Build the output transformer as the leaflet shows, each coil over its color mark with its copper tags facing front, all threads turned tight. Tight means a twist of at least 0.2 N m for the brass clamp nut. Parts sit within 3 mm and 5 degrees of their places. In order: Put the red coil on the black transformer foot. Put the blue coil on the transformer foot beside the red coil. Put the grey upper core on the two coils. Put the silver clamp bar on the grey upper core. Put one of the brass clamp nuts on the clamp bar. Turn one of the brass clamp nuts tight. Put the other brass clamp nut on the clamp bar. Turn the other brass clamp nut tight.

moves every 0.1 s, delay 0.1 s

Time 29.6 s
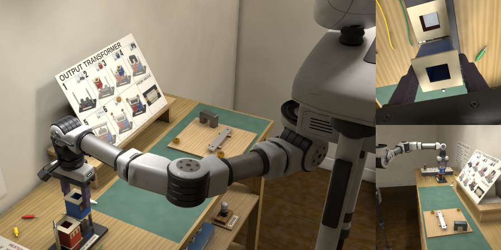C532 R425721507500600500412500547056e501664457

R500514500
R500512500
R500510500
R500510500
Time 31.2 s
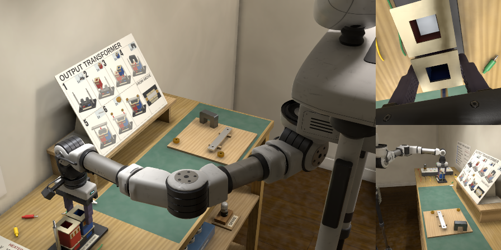C532 R425735507500600500412500548056e501671456

hold
R500501500
hold
hold
R500488500
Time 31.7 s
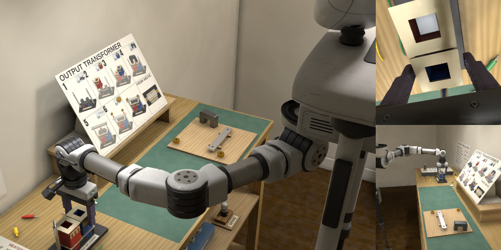C532 R425736507500600500412500548072e501671457

R501475501500499500500
R506469509500496500500
R513473521500493500496
R522483537500490500500
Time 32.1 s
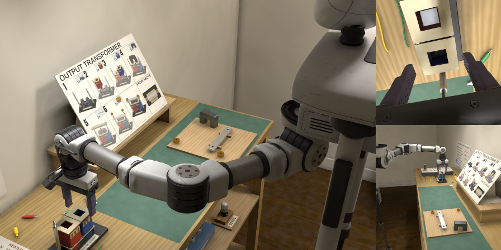C532 R427727509500600500411500545072e501667457

R530492548500488500494
R534498555500487500500
R535500556501486500497
R535501557501486500500
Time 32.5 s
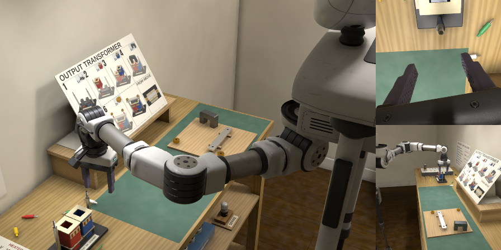C532 R439723529500600499404500529063e499664460

R536502557501486500500
R536502557501486500500
R536502556501486499495
R535501556500486499500e486501534
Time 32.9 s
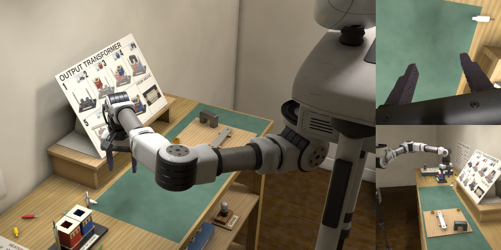C532 R454724552499600500400499509058e495662469

R535501557500486500500
R535501557501486500500
R536501556501487500495
R536501556501487500500
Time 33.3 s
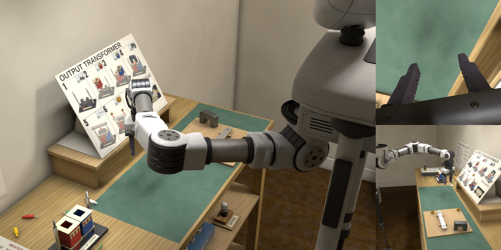C532 R468725575500600500401500490053e489662484

R535501557500486500500
R535501557500486500500
R536501556500486500496
R536501556501486500500
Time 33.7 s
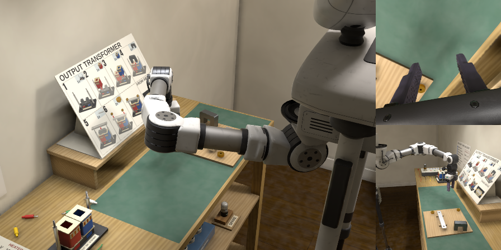C532 R483725598500600499404500471049e486661505

R535501556501486500500
R535502556501487500500
R536502556501487500500
R536501556501486500500
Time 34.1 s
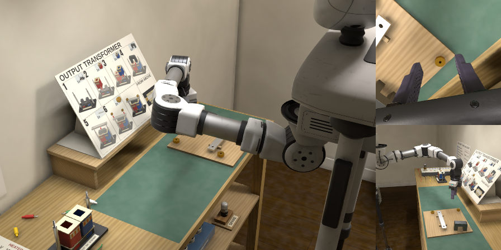C532 R498726620500600500412500453049e489661527

R536501556501486500500
R536501557500487500500
R535502556500487500500
R533505553501487501500
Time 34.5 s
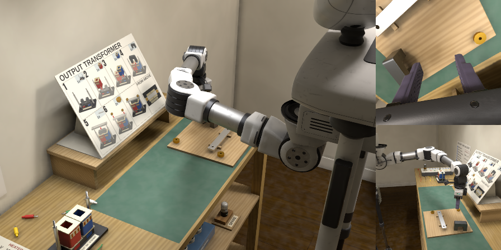C532 R513726643501600499423500437049e498662551

R529510546501488501500
R520515532501491500500
R511517518501494500500
R503512507
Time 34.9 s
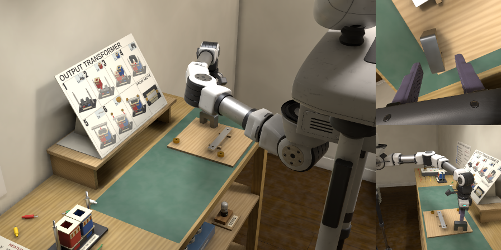C532 R523731660500600500433500425049e511665569

hold
R499500500500500500500
hold
hold
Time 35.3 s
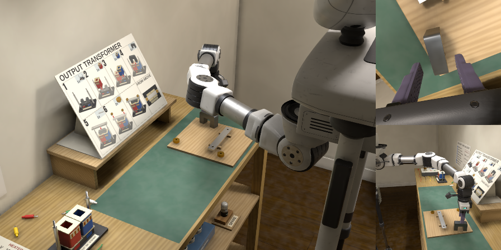C532 R524733661500600500435500424049e513667571

R501505500
R502510501
R502516501
R501519500
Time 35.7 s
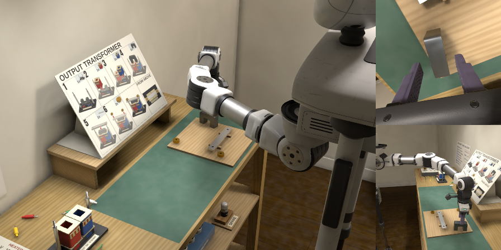C532 R524735661500600500434500424049e513668571

R500519500
R500515500
R500508500
hold
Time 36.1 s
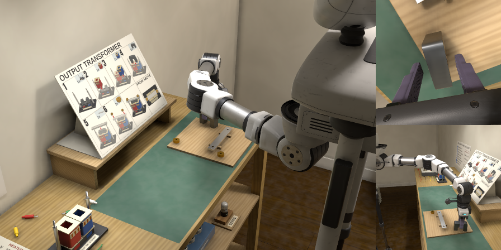C532 R524742661500600500434500424049e513672572

hold
R500500500500500500465
hold
hold
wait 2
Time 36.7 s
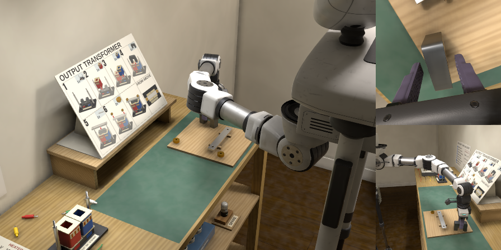C532 R524742661500600500434500424042e513672572

hold
hold
hold
R498488498500502500500
R495476492500504500500
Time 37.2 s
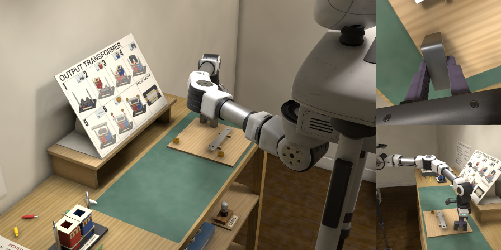C532 R524742661500600500434500425026e513672572

R485469478500507500500
R475470462500509500500
R467477450500511500500
R465482445500512500500e464491444
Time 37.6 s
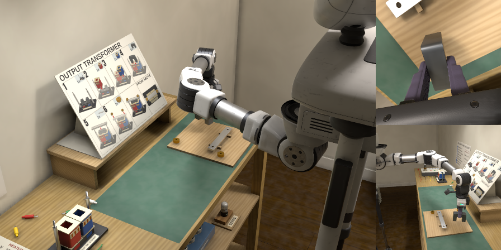C532 R517732650500600500427500432026e506666563

R464486443500513500500e468493442
R463486444500513500500
R463486444499512500500
R464485444499512500500
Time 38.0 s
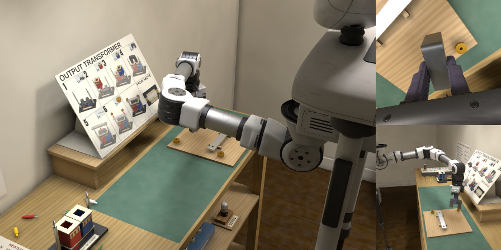C532 R502727628500600501416500446026e493662540

R464485443500513500500
R464486443500513500500
R464486443499512500500
R464486444499512500500
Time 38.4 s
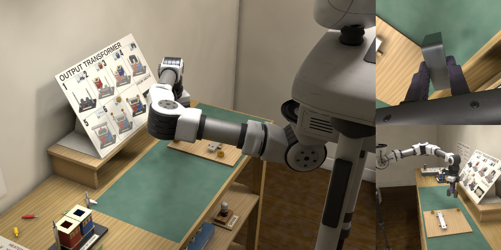C532 R488722605500600501408500462026e487659517

R463486444499513500500
R464486444500513500500
R464486444500512500500
R464486444500512500500
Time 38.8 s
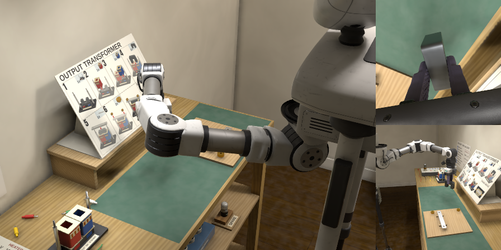C532 R473717582500600500402500479026e488657495

R464486444499512500500e510503459
R465487444499512500500e512503460
R465487444500512500500
R464486444500513500500
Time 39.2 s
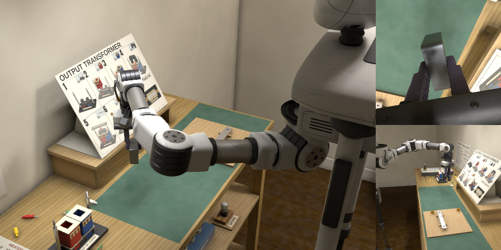C532 R458712560500600500400500496026e492658477

R464486444499513500500
R465486444499512500500
R465486444499512500500
R465486444500512500500
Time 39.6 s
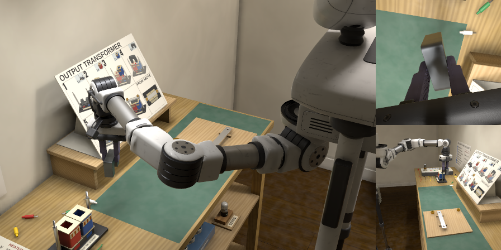C532 R444707537500600500401500514026e497657465

R465486445500513500500
R465488445500513500500
R466494448499512501500
R470504452499511501500
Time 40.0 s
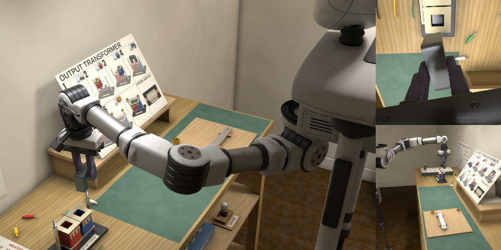C532 R429703514501600501405501531026e500657460

R478520465500510500500
R486533479500509500500
R494535492500508500500
R498527498500506500500
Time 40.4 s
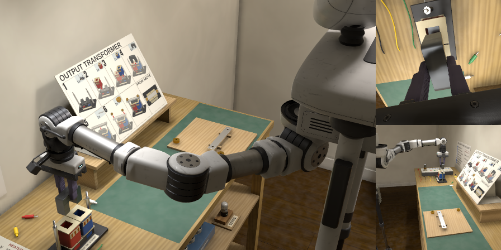C532 R421712501500600500410500544026e500661459

R501514500
hold
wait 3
R502499500
R503499499
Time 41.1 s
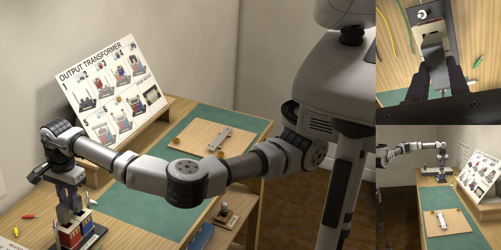C532 R421718501500600500412500548026e500665458

R504500498
R503501499
R502503500
R500504500
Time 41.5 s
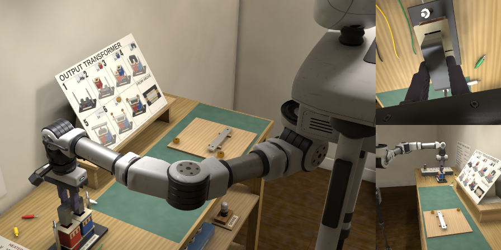C532 R422719501500600500412500548026e501666457

R500505500
R500507500
R500509500
R500511500
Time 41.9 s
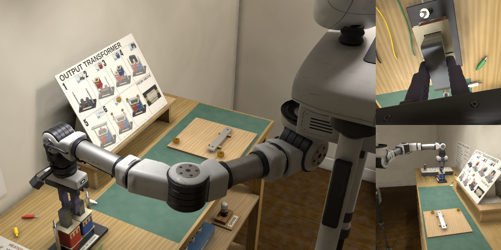C532 R422722501501600500412500547026e501667457

R500510500
R501509500500500501500
R500506500
R500503500
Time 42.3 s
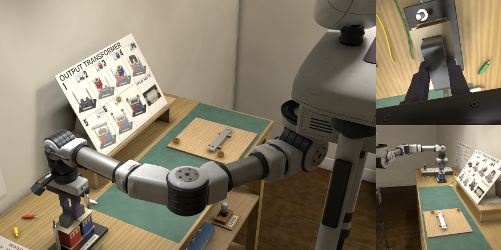C532 R422727501500600500412500547026e501669456

R500501500
hold
hold
R500502500499499500516
hold
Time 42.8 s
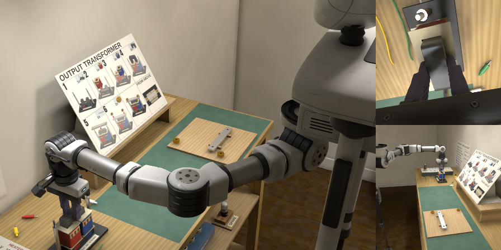C532 R422728501500600501412500547026e501670456

hold
R500502500
hold
hold
hold
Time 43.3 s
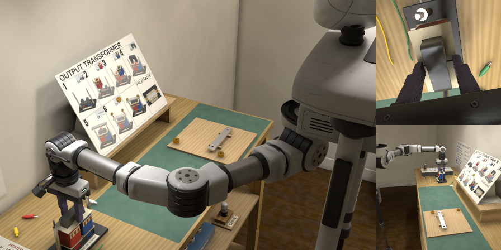C532 R422729501500600500412500547042e501670456

hold
R500487500
R501474502
R507462508
R515460517
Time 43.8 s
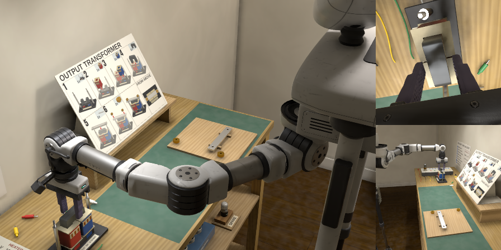C532 R422724501500600500412500547042e501667456

R525467530
R535479541500501500503
R540493548
R542501550e498501503
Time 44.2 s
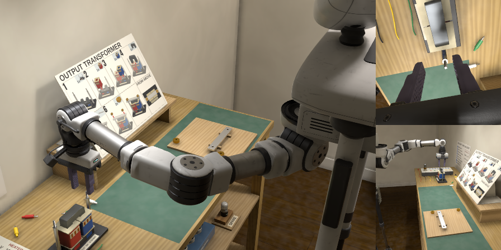C532 R431711512500600500412500547042e502660456

R542507551
R542510550501500499500
R542511550
R543512550
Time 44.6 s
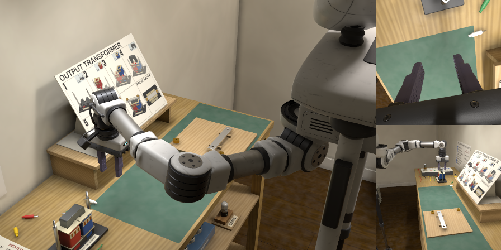C532 R448712532500600499412500547045e501661458

R542512549
R542511549
R542511550
R542511550501500500503
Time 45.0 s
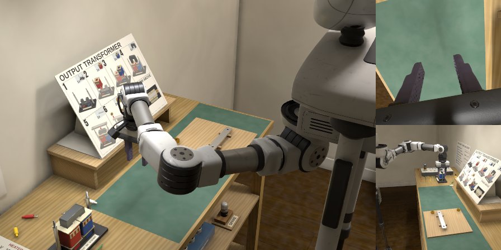C532 R466717552500600500412500547045e496661467

R542511550
R542511549
R542511549e487505544
R541511550e489506549
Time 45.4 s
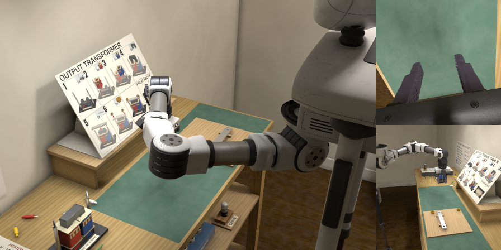C532 R483722572500600500412500547048e490662482

R542511550e491507552
R542511549
R542510549
R542511549
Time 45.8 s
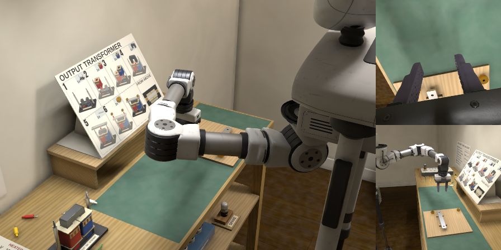C532 R500726592500600500412500547048e486664503

R542511550
R542511550
R542511549
R541511548
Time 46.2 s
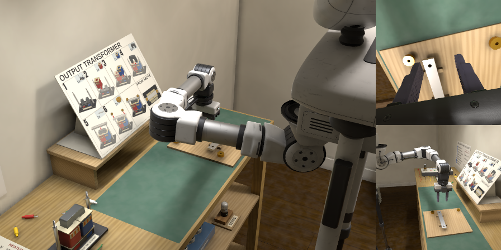C532 R518731612500600499412500547048e488666527

R538514545
R534518539
R524520527
R513519515
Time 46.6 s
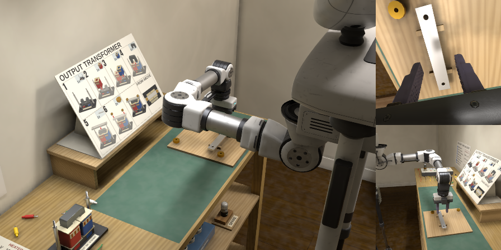C532 R533737630500600499412500547048e496669549

R503512506
R501505501
hold
hold
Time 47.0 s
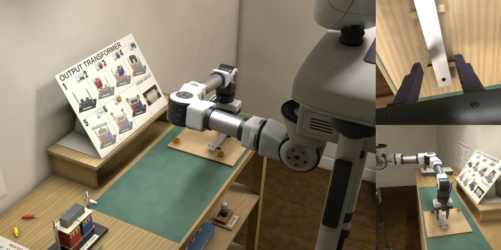C532 R537742634500600500412500547048e498672553

R499503500
R499507500
R499511500
R500512500
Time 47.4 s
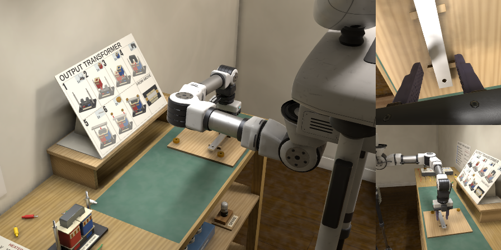C532 R537743634500600500412500547048e498673553

R500512500
R500510500
R500506500
hold
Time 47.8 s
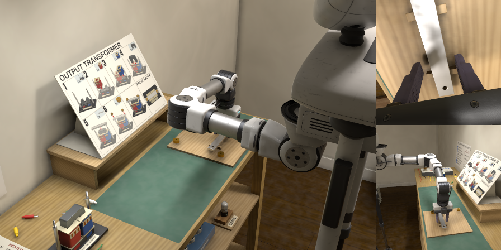C532 R537748634500600500412500547048e498675553

hold
R500500500500500500466
hold
hold
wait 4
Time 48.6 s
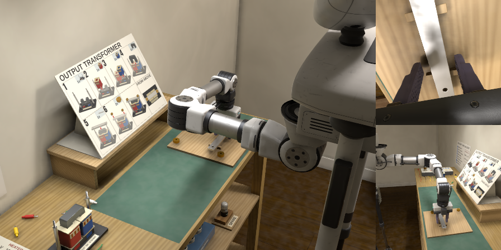C532 R537748634500600500412500547041e498675553

hold
hold
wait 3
R499487500
R498474498
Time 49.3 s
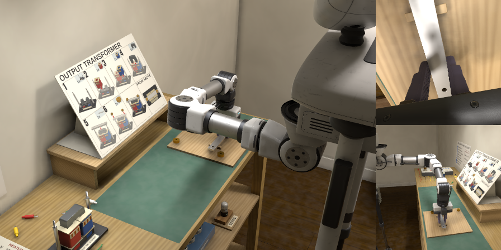C532 R537748634500600500412500547025e498675553

R489462489e492484486
R479461477
R467467465
R460476457
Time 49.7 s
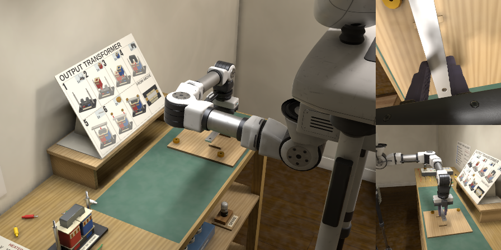C532 R532735630500600500412500547025e495669547

R455483453
R455488451
R455491451
R455491451
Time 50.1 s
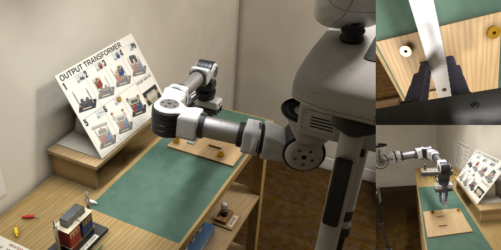C532 R515728612500600500412500547025e488665525

R454490452
R454490452e501498447
R455490451e504500448
R455491451
